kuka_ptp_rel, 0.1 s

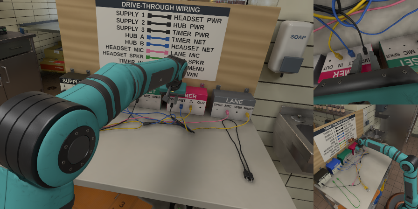R joints 32 15 83 10 53 -20, 807 -427 74, 48 -14 -87, 27 96 0, 23. Base. Camera -28 -227 490, 88 -14 -46, -12 -99 6

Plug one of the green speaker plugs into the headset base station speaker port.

PTP_REL {A1 -1.01, A2 -0.85, A3 -0.08, A4 -0.96, A5 0.71, A6 1.98}
